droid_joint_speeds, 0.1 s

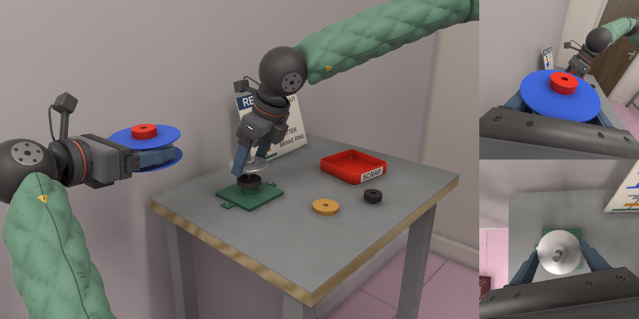R joints -54 144 50 98 -81 57 53, 888 -197 78, 37 2 -93, 6 -100 0, 78. L joints 59 10 -18 74 -79 84 -51, 942 12 169, -7 -99 -14, -100 7 0, 87. Torso joints 459. Camera 417 439 418, 57 -73 -39, -80 -60 -4

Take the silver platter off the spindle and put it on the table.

[0.11, -0.01, 0.13, -0.08, 0.16, 0.21, -0.13, 0.31, -0.01, 0.00, 0.00, 0.00, 0.00, 0.00, -0.01, 0.26, 0.007]
